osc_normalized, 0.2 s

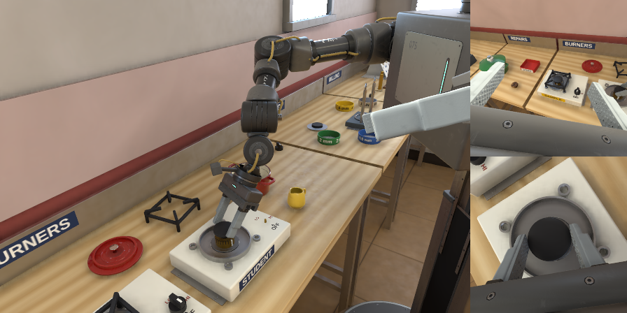R 594 83 955, 44 29 -85, 55 -84 1, 55. L 413 446 1357, 93 -20 -31, -30 -89 -34, 110. Camera 536 711 1464, 3 -89 -45, -100 -1 -6

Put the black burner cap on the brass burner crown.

[0.000, 0.000, -0.012, 0.000, 0.000, 0.000, 0.19, 0.000, 0.000, 0.000, 0.000, 0.000, 0.000, -1.00]
